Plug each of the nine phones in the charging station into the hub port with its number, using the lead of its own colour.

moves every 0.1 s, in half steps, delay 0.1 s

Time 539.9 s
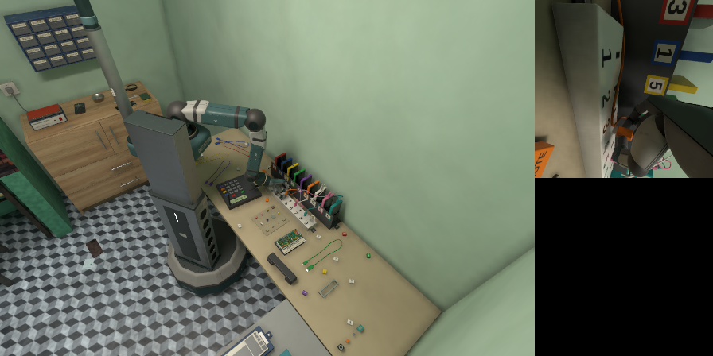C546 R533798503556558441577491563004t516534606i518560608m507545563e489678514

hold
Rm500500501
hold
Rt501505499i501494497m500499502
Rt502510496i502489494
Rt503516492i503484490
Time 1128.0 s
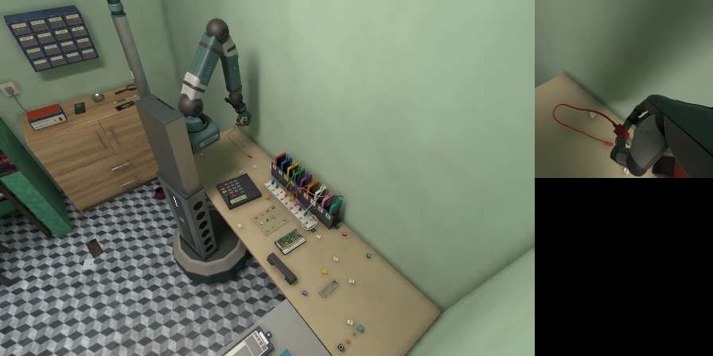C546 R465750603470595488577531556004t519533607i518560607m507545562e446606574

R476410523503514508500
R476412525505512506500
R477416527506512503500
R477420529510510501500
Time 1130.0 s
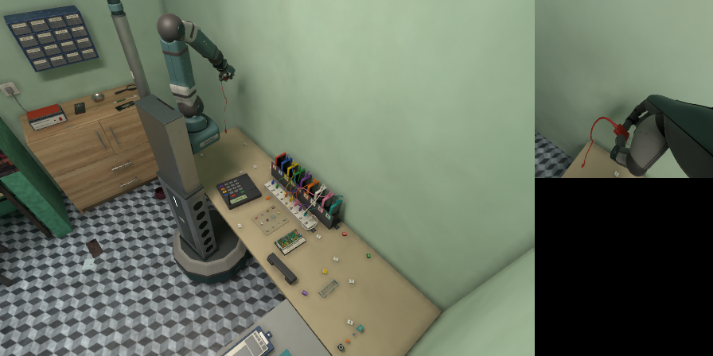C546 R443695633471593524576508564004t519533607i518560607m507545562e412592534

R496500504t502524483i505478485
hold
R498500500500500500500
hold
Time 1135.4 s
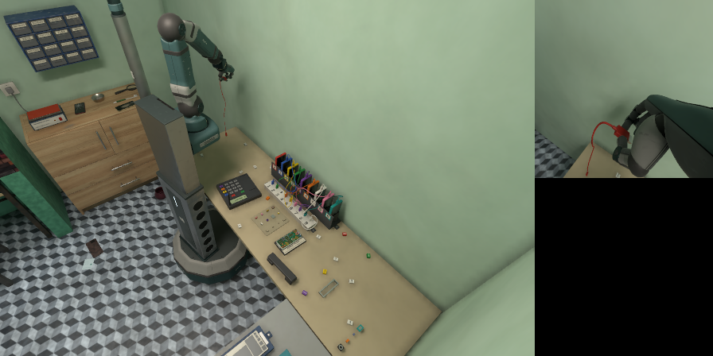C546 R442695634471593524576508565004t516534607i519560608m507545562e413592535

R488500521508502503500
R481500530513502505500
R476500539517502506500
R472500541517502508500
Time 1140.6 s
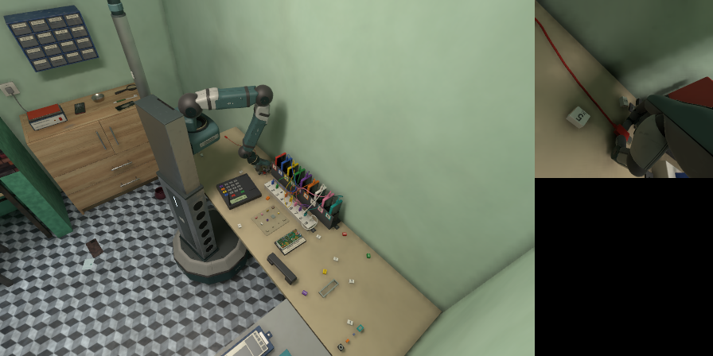C546 R501810557506599486592500539004t518533607i518560608m507545562e498673555

hold
hold
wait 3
R500502498t501513493i503487492
Rt501500500i500499500
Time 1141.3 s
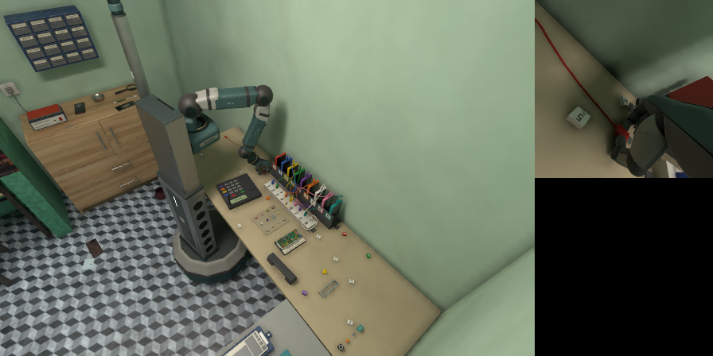C546 R501810557506599486592500539004t518533607i518560608m507545562e498673555

R500502500t500497500i498502500
Rt500495500i496505500
Rt500494501i498506500m500499503
Rt499496500i498506500m500499506
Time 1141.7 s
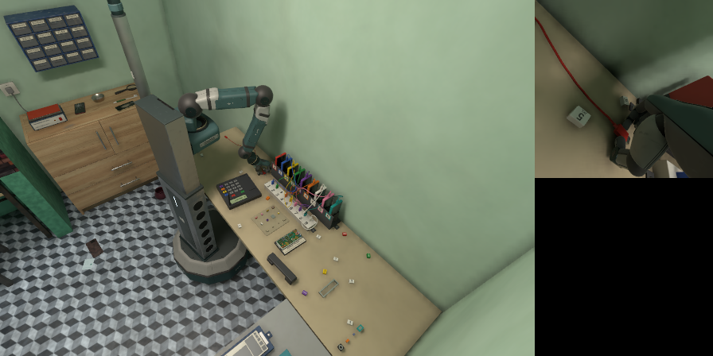C546 R501810557506599486592500539008t518531607i519561608m507545562e498673555

Rt499499500
Rm500500506
Rm500500506
hold
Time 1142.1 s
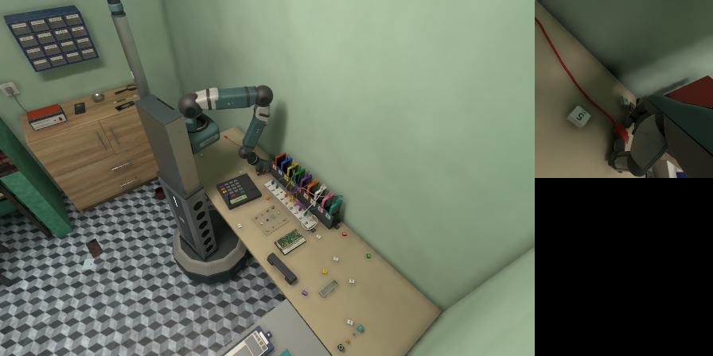C546 R501810557506599486592500539013t517527607i517567608m507544569e498673555

R500498500
R498480500500500500500i500499500m500500501
R496462504
R486450522504500504500
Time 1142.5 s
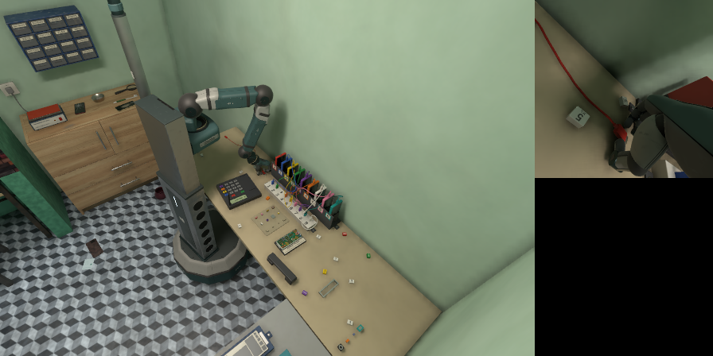C546 R501808557506599486592500539013t517528607i517567608m507544573e498671555

R474446543511500505500i500499500m500500501
R459450565515498505500
R448462580517496506500
R441478587519494506500
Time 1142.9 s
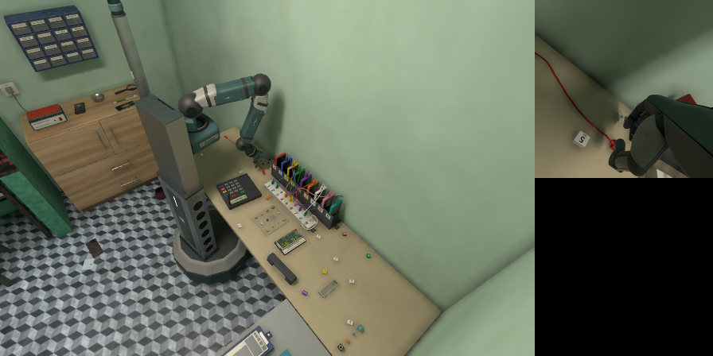C546 R495797566504600493592499540012t517528607i517566608m507544574e494660563

R437492589521492506500
R433498589521492508500
R433500591519490510500
R433500591519490510500
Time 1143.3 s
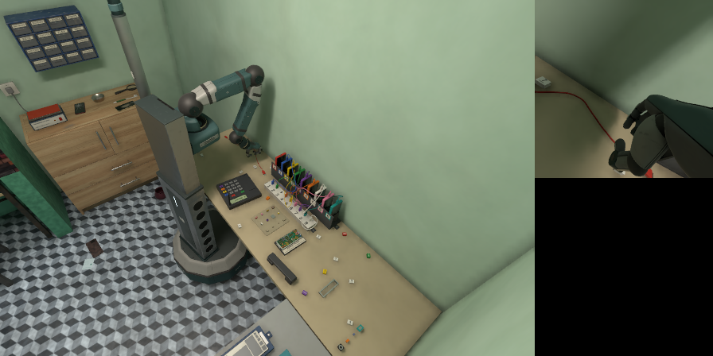C546 R482794585499600507590498544012t517528607i517566608m507544574e486660582

R433498589519490512500
R433498589519490512500
R431500590518492514500
R429506586518492514500
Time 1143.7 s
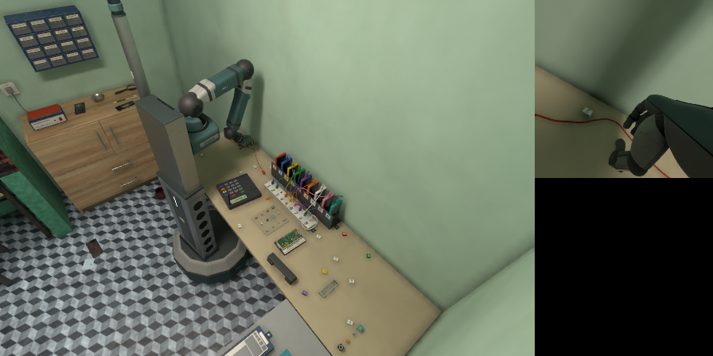C546 R468794605490597521586498550012t517528607i517566608m507544574e472661600

R426510584519492512500
R424516580522492514500
R424520576522494514500
R429520568522494514500
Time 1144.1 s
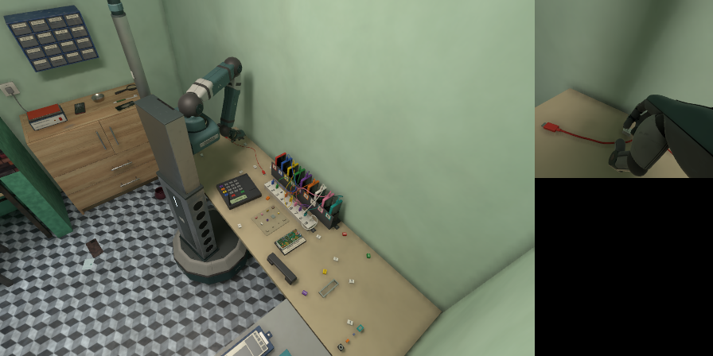C546 R452796624479592533583499555012t517528607i517566608m507544574e455665613

R438516559517494512500
R454512543513496511500
R469508529509498507500
R482504516
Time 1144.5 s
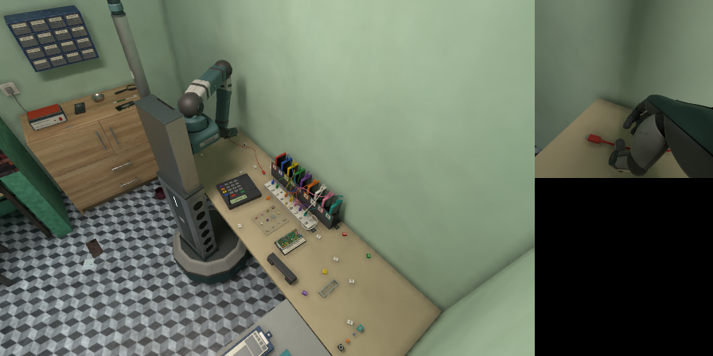C546 R439799637469585544581499558012t517528607i517566608m507544574e442672619

R493502507502500502500
R496500502
hold
R500500500500500500500
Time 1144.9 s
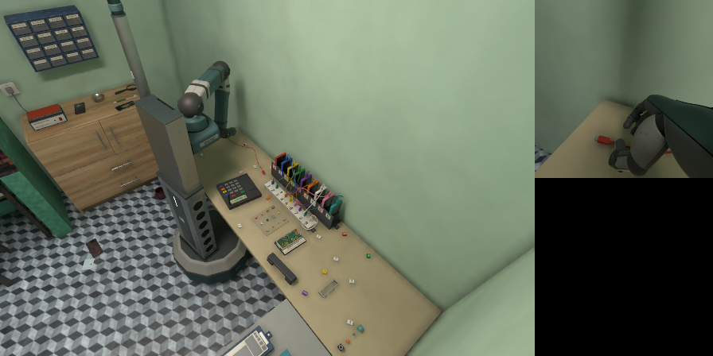C546 R437800640467583545581500559012t517528607i517566608m507544574e440673620

hold
hold
R488514517493490495500
R475528533489478489500t501503499i501497499m500500499
R474534535487478489500t500501500i500499500m499500500
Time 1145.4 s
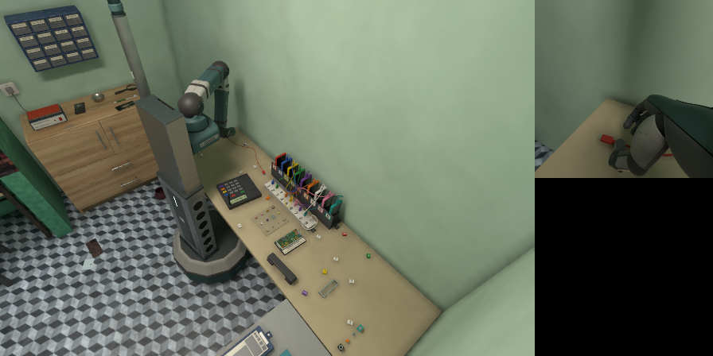C546 R435802642467585541578500563012t517528607i517566608m507544574e438673620

R479532526489482491500t501504498i501496498m500500499
R489528513493490495500t500499500i499500500m500500501
R496524504t500502499i500497499m500500499
R500514502t500499501i500501501m500500501
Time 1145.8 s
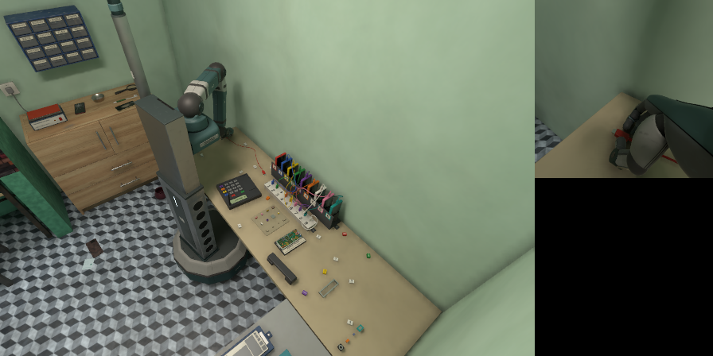C546 R431809646468589532570500571008t518530606i518563607m506544574e434676622

R500506498500500500500
R500500500m500500501
hold
Rt500501500
Rt500505498i500495498m500500499
R502502500t501511496i502490496m500500497
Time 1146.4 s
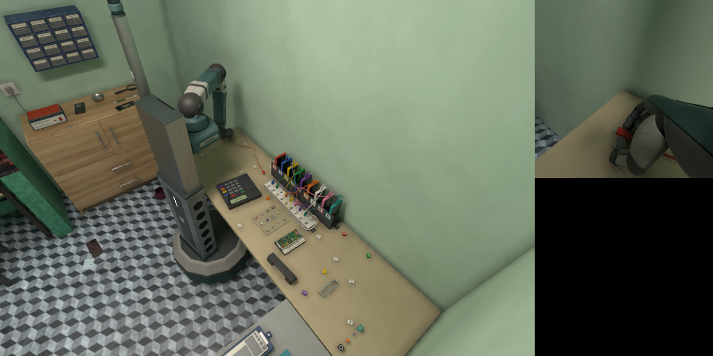C546 R431810646467589532570500571008t518530606i518564608m506544574e434678622

Rt501513494i502488494
Ri502490496m500500497
Rt501506497i501493497m500500497
Rt500502499i500497499m500500497
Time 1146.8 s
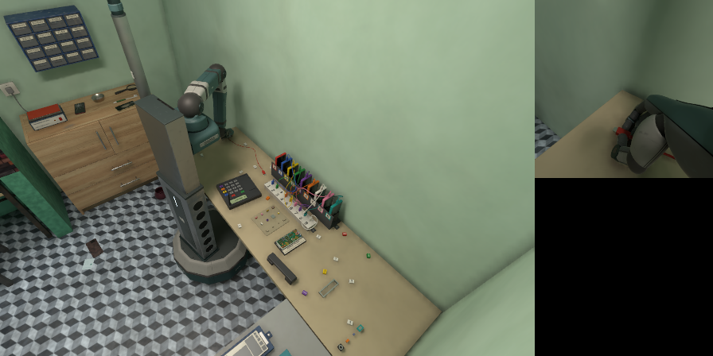C546 R431810646468589532570500571001t518536605i519559606m506544571e434678622

Rt499498501i499500500m500500497
Ri500501500m500500497
Rt500499501m500500497
Rt500501500i500499500m500500499
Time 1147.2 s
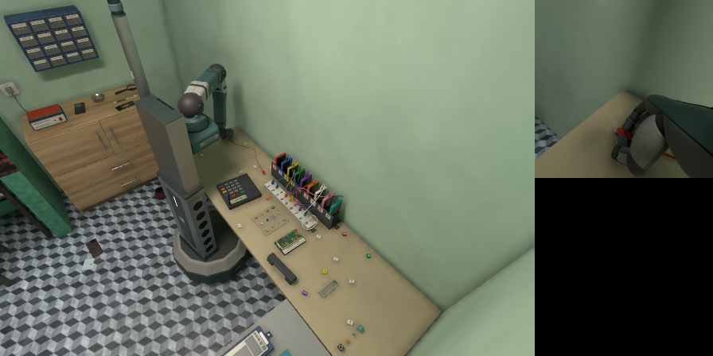C546 R431810646468589532570500571002t518534605i518560607m506544567e434678622

Rm500500501
Rm500500502
R500502500502502502500t500500501i500500501m500500503
R498502500509508507500m500500503
R498502502516516514500m500500503
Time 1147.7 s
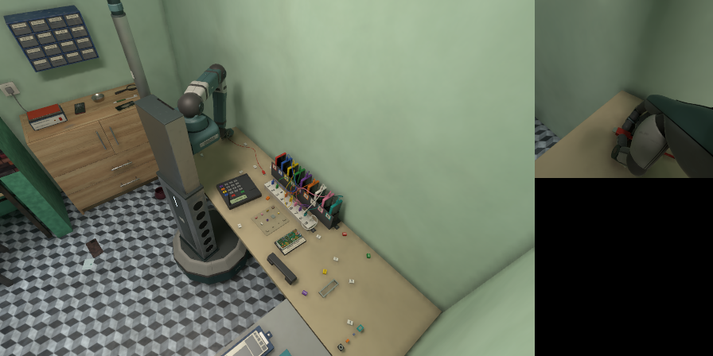C546 R431810646467588534571500570002t518535606i518560607m506544568e434678622

R498502502520520518500
R498504502522520518500m500500502
R496504502524518520500
R496504502524516520500
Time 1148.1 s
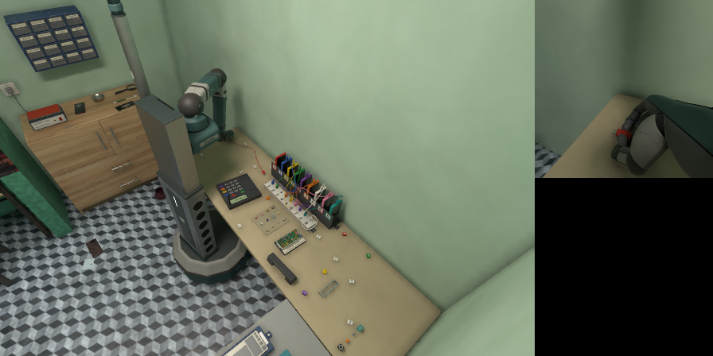C546 R430810648462575553581500558002t518535606i518560608m506543571e433687621

R498504502524514516500m500500501
R498504502522510514500
R500502502513506509500
hold
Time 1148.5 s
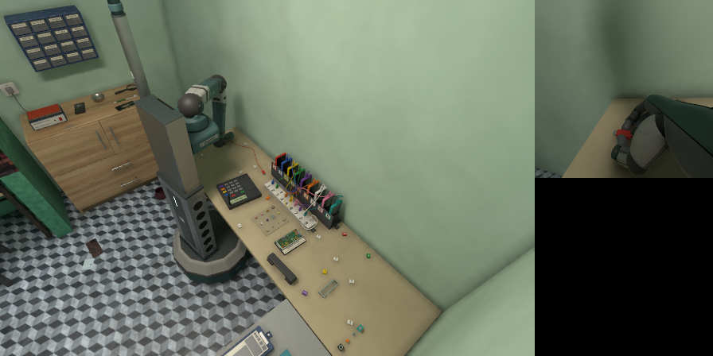C546 R430809649460564566585499552002t518534606i518560608m506543572e433693620

hold
R498504500
hold
R498504500494496497500
R498504502487494493500
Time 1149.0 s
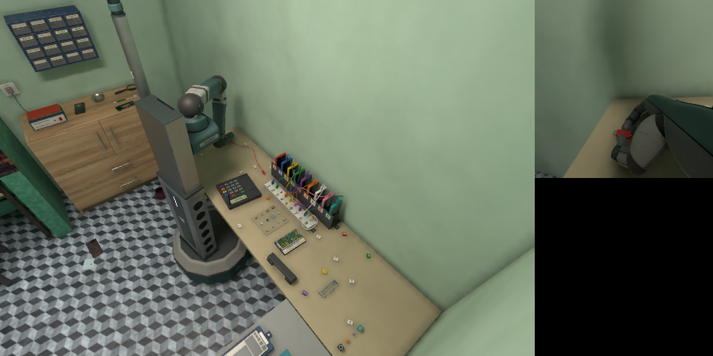C546 R430809649460564566585499552002t518534606i518560608m506543572e433694620

hold
R498504500
hold
hold
Rt500506497i501495497
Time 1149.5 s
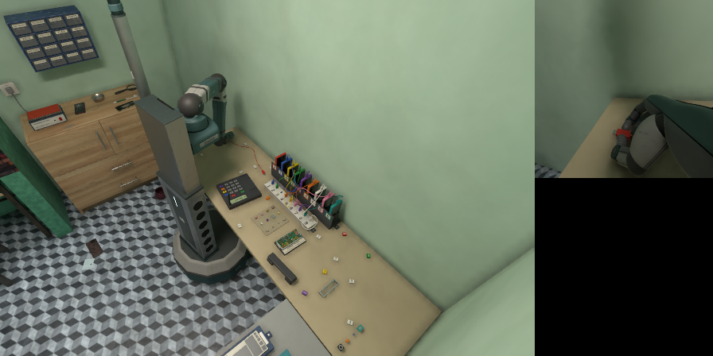C546 R430810649461568562584499554002t518534606i518560608m506543572e433691620

Rt501514493i502487493m500500498
Rt502521486i504481487m500500497
Rt503523485i505479486m500500497
Rm500500497
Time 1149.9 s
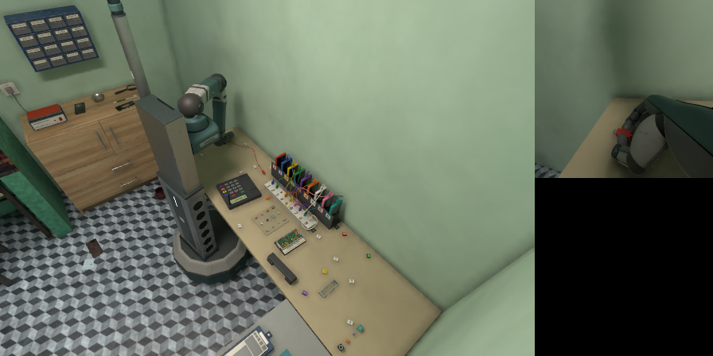C546 R430810649461568562584499554000t518536606i518559607m506543570e433691620

Rm500500497
R498498500t502523484m500500497
R498492500m500500497
R498484500t502522485i505480487m500500497
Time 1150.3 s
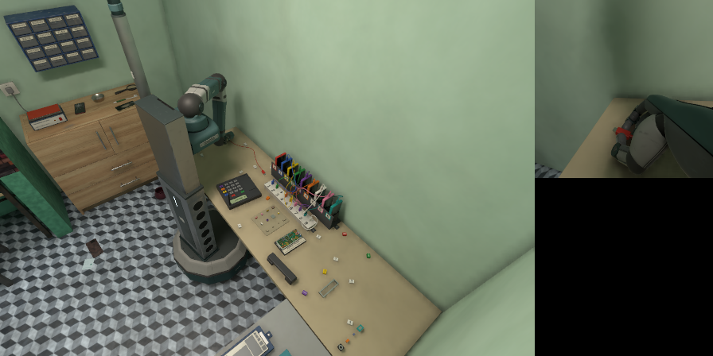C546 R430809649461568562584500554000t519536606i518558607m506543566e433691621

R498482500t501518488i504483490m500500497
R500486500t501514491i503487492m500500497
Rt500510493i502490494m500501498
hold
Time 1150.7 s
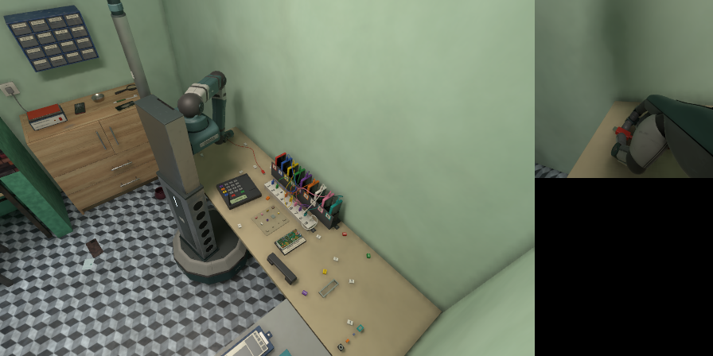C546 R430806649460568562584500554000t519536607i518558608m506544563e433688621

Rm500502500
hold
R500506500498498498500
R500516500494496497500
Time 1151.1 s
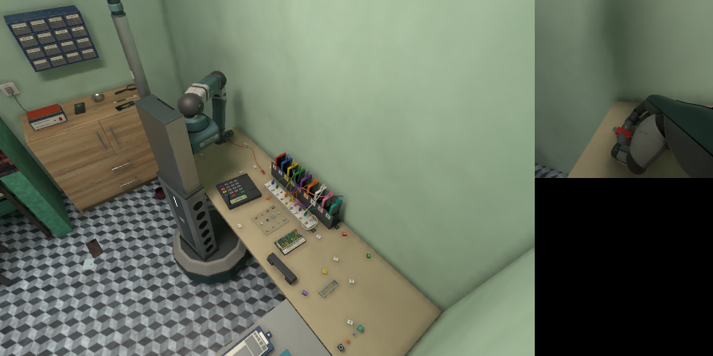C546 R430806649460568562584500554001t519536606i518558607m506546562e433688621

R500518500
R500510500498498498500
hold
hold
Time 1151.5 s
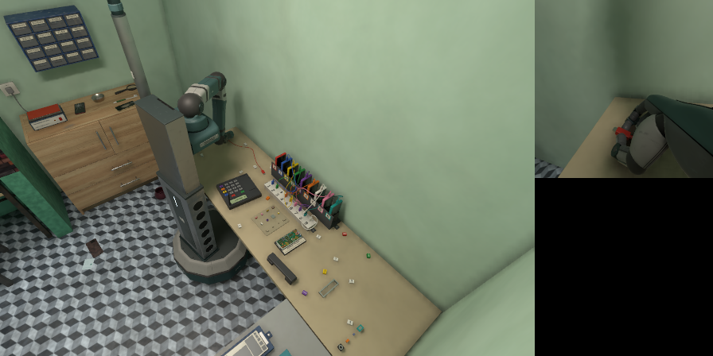C546 R430809649461571559583500556001t519536606i518558607m506546562e433689621

R500502500t500508495i501493496
Rt500503499i501497499
R500502500t500499500i500501500
Rt500497500i500502500
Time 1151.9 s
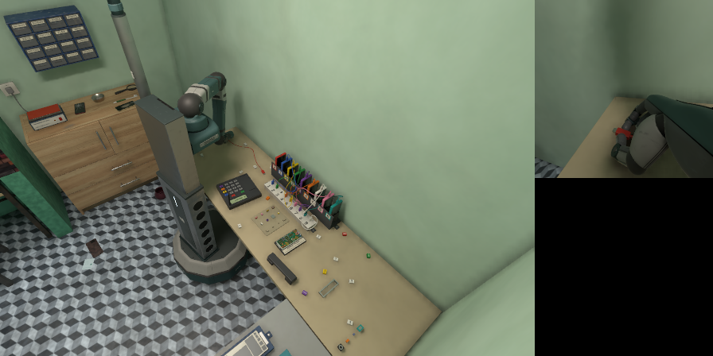C546 R430810649461571559583500556001t519536606i518558607m506546562e433689621

hold
Rt500499500
hold
hold
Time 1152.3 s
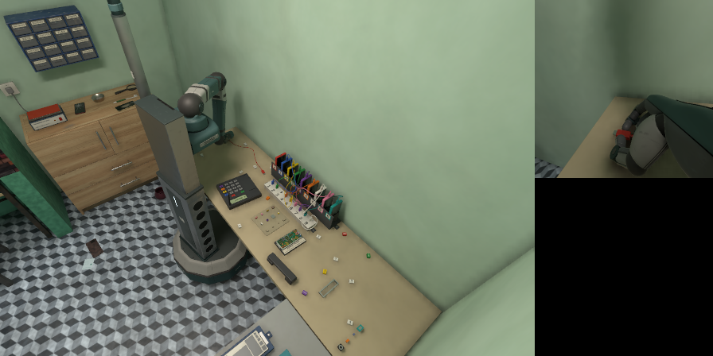C546 R430810649461571559583500556005t519533606i518560607m506546562e433689621

hold
hold
R500500502
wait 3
Rt499505500i500496501m500498512
hold
Rt499502500i500498500
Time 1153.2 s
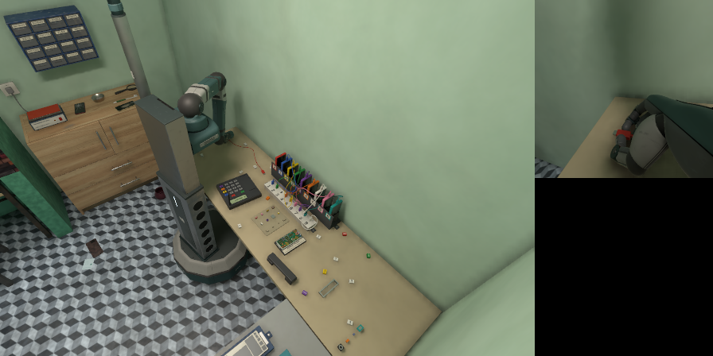C546 R430810649461571559583500556001t518535607i518559608m507543571e433689621

Rt501509495i502492495m500500502
Rt502518489i504484489m500500497
Rt502521486i504481486
Rt502517489i504484489m500500497
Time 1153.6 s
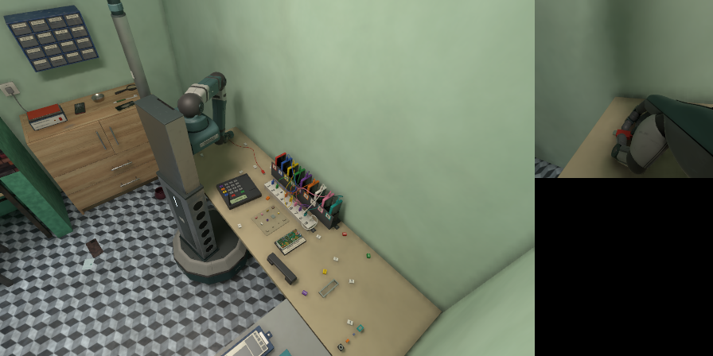C546 R430810649461571559583500556000t518536607i518559608m507543571e433689621

Rt501516490i503484491m500500497
R498498498t501514491i503487492m500500497
R498490498t501516490i503484491m500500497
R500482500t501512493i502488493m500500497
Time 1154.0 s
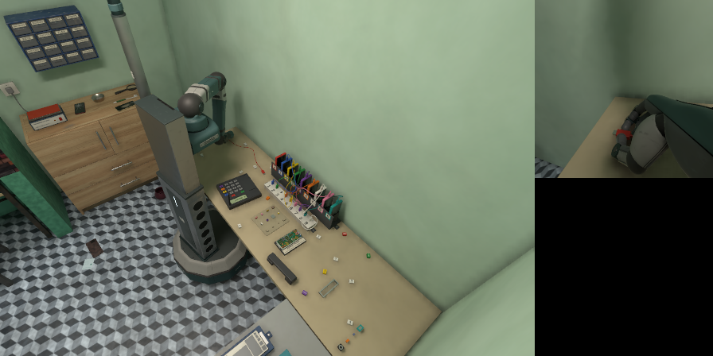C546 R430809649461571559583500556000t518536607i519559608m507543568e433689621

R500482500t501511493i502489493m500500497
R500486500m500500497
Rm500501498
hold
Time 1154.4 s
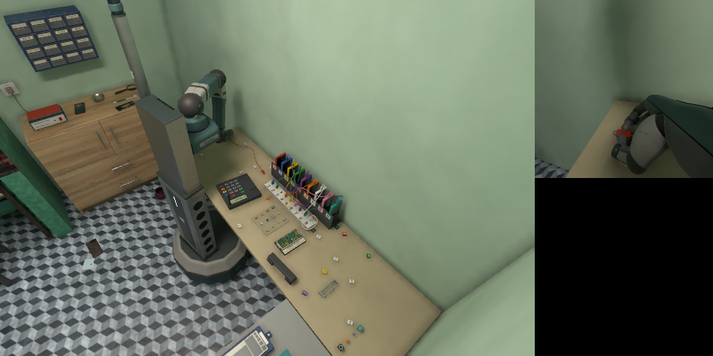C546 R430806649461571559583500556000t519536607i519558608m507543564e433686621

hold
R500494500
R502486500
R504478498498500498500
R508472495496500498500
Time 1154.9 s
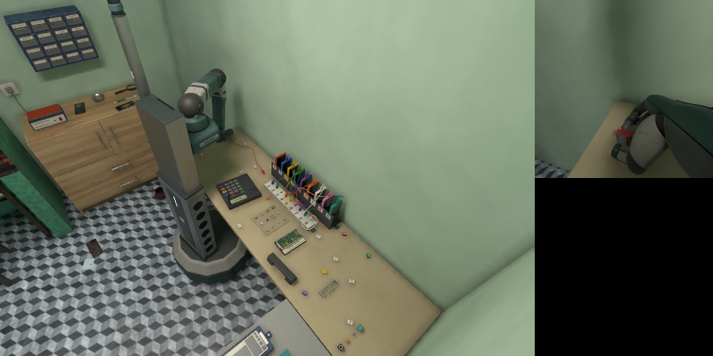C546 R430804649461571559583500556001t519536606i519558608m507544563e433684621

R511460493494502499500
R515444488492502499500
R520430484490502497500
R528422481487502495500
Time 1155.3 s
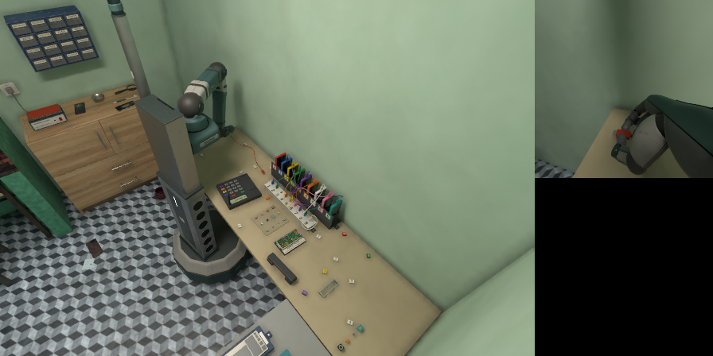C546 R432796647462574556584501555001t519536606i519558608m507544563e435673621

R534412476483504496500t500513493i502488493m500501499
R539402472480506498500t501515491i503486491
R543396467478508500500t501518489i503484490
R547396465476508501500t502520487i504482488
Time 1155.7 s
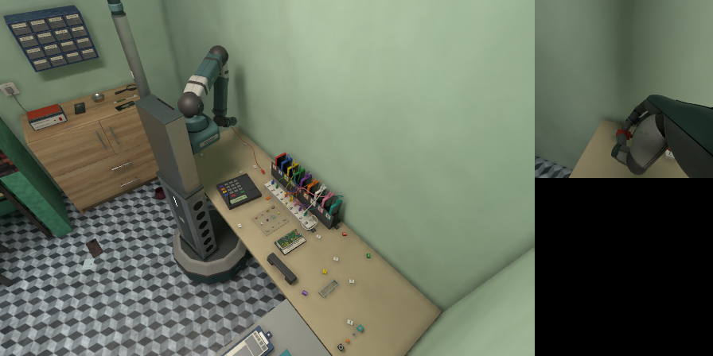C546 R440777641466581548585506552001t518536607i518558608m507545563e440648614

R550394463476508503500t503522485i505480486
R552394460476510504500t503524483i505478483
R552396456477512506500
R554402454477512506500i505478484
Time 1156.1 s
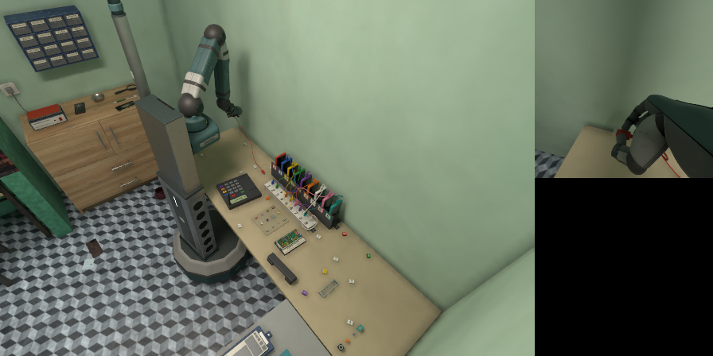C546 R450754633467587536588516544001t519536607i518558608m507545562e441617593

R554406456481512506500
R552410458485512506500
R550414459486514505500
R550418459488514505500
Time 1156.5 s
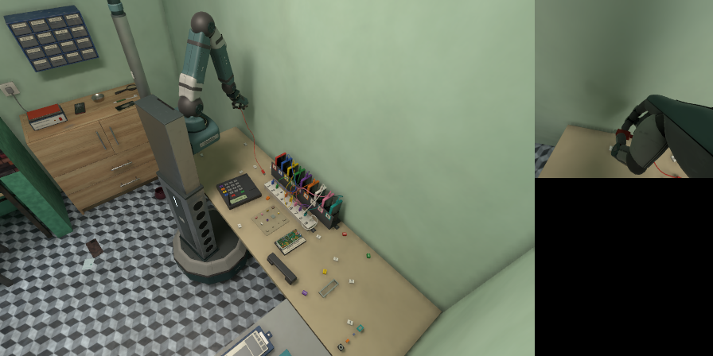C546 R461734623466590526591525532001t519536607i518559608m507545562e434599567

R544426461494512501500
R539432468498510498500
R533436472500508498500
R528438477500506496500
